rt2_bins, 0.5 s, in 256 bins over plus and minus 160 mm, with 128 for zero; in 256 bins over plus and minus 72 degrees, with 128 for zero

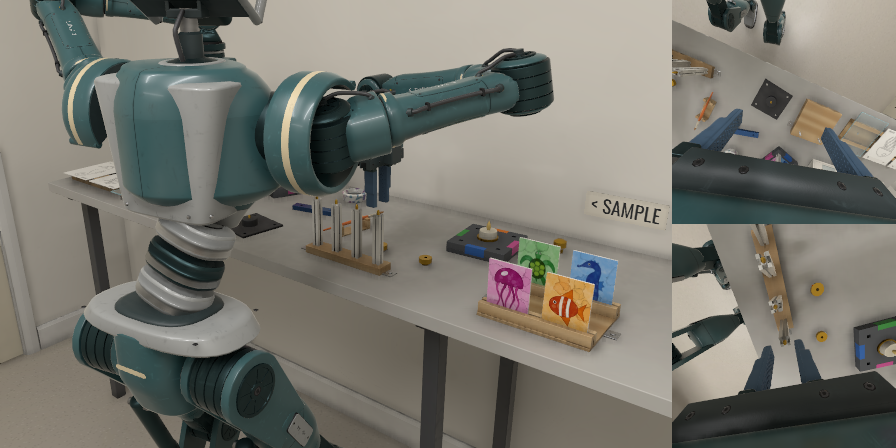R 340 -168 156, 0 -1 -100, 99 -17 1, 30. L 367 255 285, 0 0 -100, 0 100 0, 110. Base. Camera -747 -707 562, 81 47 -35, 50 -87 -1

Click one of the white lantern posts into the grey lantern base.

0 130 129 101 128 128 129 186 128 128 128 128 128 128 0 128 128 128
